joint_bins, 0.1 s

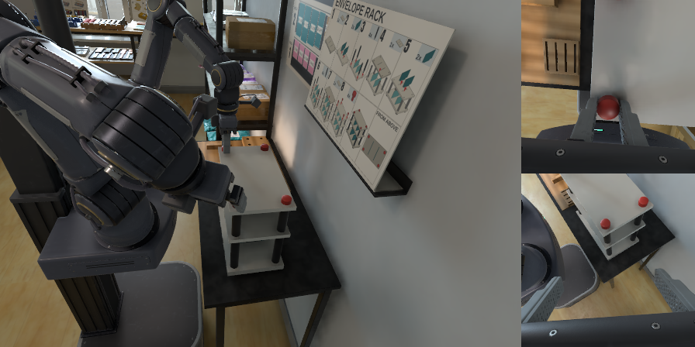R joints 39 -16 -7 94 18 99 -108, 263 -373 445, 27 52 -81, 89 -46 0, 110. L joints -11 21 32 111 -28 68 58, 339 44 284, 0 0 -100, 2 -100 0, 25. Torso joints 516. Base. Camera 250 -751 772, 21 78 -59, 98 -19 9

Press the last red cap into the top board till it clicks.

128 128 128 128 128 128 128 255 128 128 128 128 128 128 128 0 128 128 128 128
